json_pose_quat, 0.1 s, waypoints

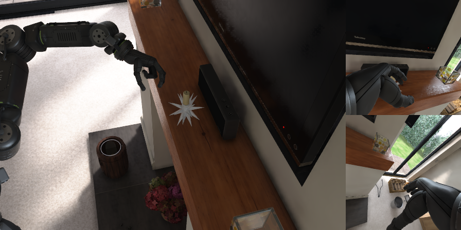R 410 30 1223, 0 0 -100, 100 0 0, 81, tips 13 -10 103, 18 89 104, 3 90 105, -11 90 102, -24 88 86. L 345 548 1229, 59 -53 -61, -67 -74 -1, 36, tips 13 -15 105, 20 -64 106, 5 -63 105, -9 -34 55, -18 -33 50. Camera 754 -23 1873, -34 58 -74, 86 51 0
{"right": {"position": [0.410, 0.030, 1.223], "rotation": [0.000, -0.707, -0.707, 0.001], "gripper": 0.081, "thumb": [0.013, -0.010, 0.103], "index": [0.018, 0.089, 0.104], "middle": [0.003, 0.090, 0.105], "ring": [-0.011, 0.090, 0.102], "little": [-0.024, 0.088, 0.086]}, "left": {"position": [0.345, 0.548, 1.229], "rotation": [0.156, 0.838, -0.325, 0.411], "gripper": 0.036, "thumb": [0.013, -0.015, 0.105], "index": [0.020, -0.064, 0.106], "middle": [0.005, -0.063, 0.105], "ring": [-0.009, -0.034, 0.055], "little": [-0.018, -0.033, 0.050]}}

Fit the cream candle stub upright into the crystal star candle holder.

{"done": true}
